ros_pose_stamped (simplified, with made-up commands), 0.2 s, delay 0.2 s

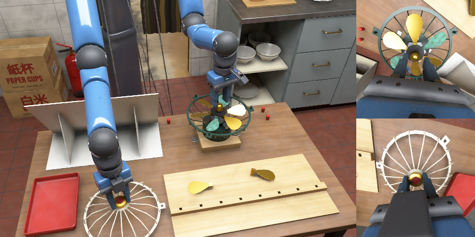R 622 -430 85, 13 -1 -99, -10 -99 0, 37. L 542 36 186, -1 0 -100, -14 -99 1, 40. Base. Camera 1171 -617 901, -60 45 -67, 60 80 -1
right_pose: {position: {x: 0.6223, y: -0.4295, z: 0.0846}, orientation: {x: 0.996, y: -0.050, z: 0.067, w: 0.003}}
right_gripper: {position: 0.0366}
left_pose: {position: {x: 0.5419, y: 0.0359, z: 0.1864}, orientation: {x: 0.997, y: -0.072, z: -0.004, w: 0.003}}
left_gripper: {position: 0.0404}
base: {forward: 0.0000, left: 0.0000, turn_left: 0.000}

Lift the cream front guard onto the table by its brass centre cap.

right_pose: {position: {x: 0.6226, y: -0.4284, z: 0.0694}, orientation: {x: 0.996, y: -0.051, z: 0.068, w: 0.004}}
right_gripper: {position: 0.0272}
left_pose: {position: {x: 0.5412, y: 0.0368, z: 0.1870}, orientation: {x: 0.997, y: -0.072, z: -0.004, w: 0.003}}
base: {forward: 0.0001, left: -0.0001, turn_left: 0.000}
